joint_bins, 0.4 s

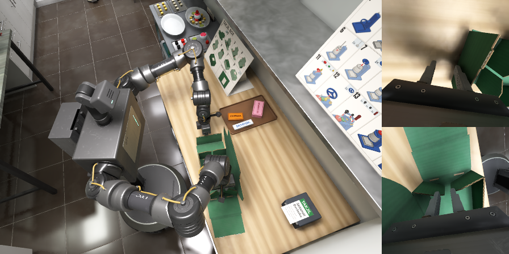R joints 111 23 -119 102 -65 13 68, 533 -185 81, 3 1 -100, -99 -17 -4, 25. L joints 105 26 -117 118 -57 1 11, 457 142 31, 3 -16 -99, 18 -97 16, 45. Torso joints 694. Base. Camera 489 -530 1183, -9 53 -84, 100 2 -9

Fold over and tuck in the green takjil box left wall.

128 128 128 128 128 128 128 58 128 106 121 116 117 135 136 104 128 128 128 128
